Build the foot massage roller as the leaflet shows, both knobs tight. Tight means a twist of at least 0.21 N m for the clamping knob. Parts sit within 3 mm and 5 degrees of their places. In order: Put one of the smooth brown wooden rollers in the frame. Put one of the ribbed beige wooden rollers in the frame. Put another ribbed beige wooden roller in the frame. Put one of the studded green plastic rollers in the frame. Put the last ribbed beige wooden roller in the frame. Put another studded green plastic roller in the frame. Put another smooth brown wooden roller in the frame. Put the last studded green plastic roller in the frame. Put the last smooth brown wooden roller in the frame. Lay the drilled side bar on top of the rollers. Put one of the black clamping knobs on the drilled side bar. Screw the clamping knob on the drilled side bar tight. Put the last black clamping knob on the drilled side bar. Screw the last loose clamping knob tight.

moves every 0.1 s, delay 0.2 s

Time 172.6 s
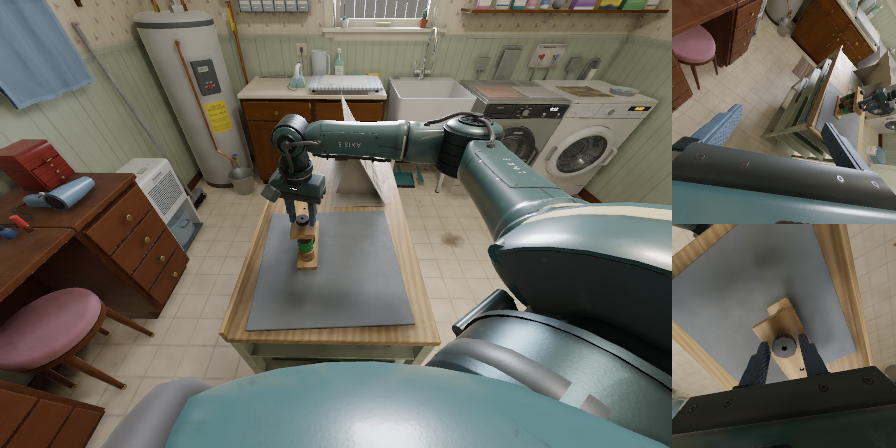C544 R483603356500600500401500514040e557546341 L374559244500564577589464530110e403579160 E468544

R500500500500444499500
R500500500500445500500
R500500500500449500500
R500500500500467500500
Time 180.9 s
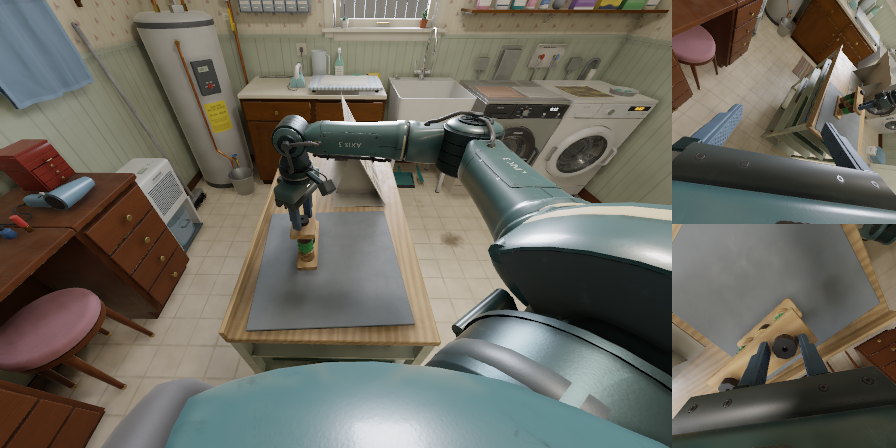C544 R483604356500600500461500408040e557546341 L374559244500564577589464530110e403579160 E468544

R500500500500500501486
hold
R500500500500501500500
hold
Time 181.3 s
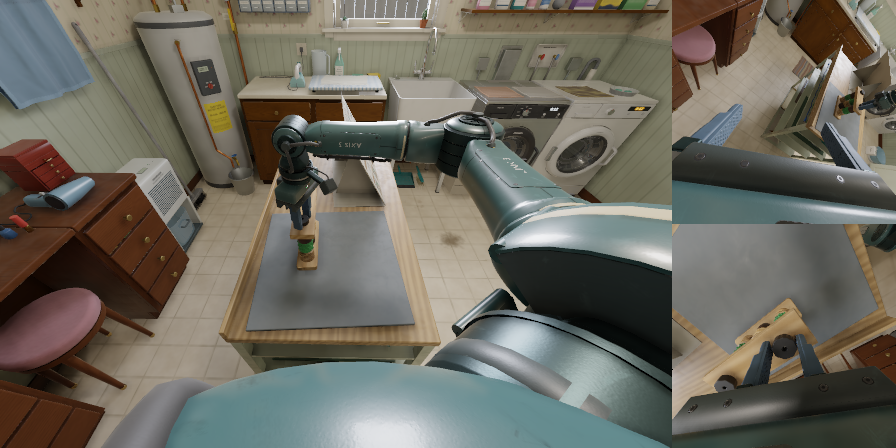C544 R483604356500600500462499408032e557546341 L374559244500564577589464530110e403579160 E468544

R501500501500504500500
R501500501500523500500
R500500501500543500500
R500500501500553500500e500499500
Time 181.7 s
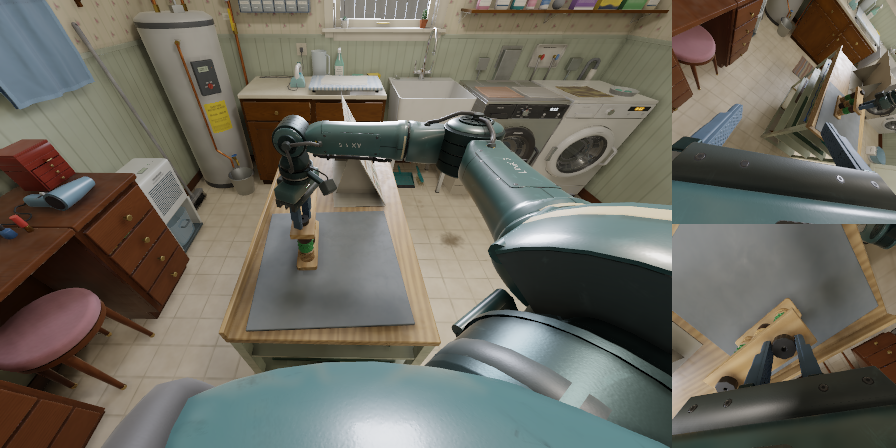C544 R483604356500600500456499410031e557546341 L374559244500564577589464530110e403579160 E468544

R501500501500556500500
R501500501500557500500
R500500501500556500500
R500500501500556501500
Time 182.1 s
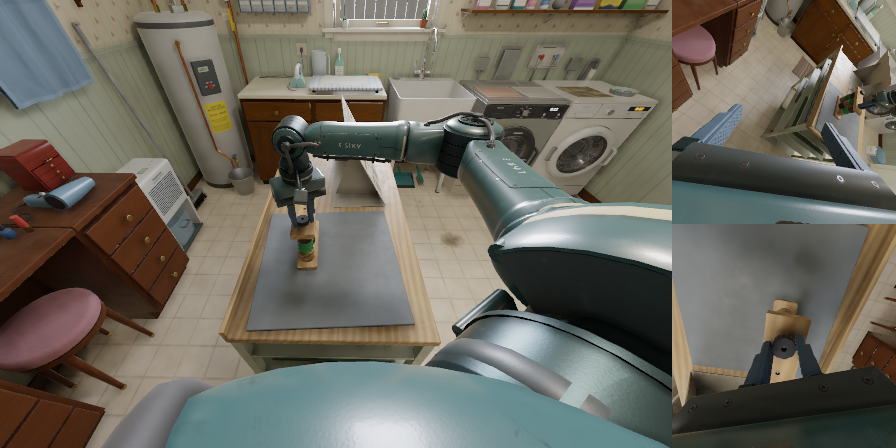C544 R483604356500600500406500467031e557546341 L374559244500564577589464530110e403579160 E468544

R500500501500556501500
R500500501500556501500
R500500501500556501500e501500500
R500500501500556501500
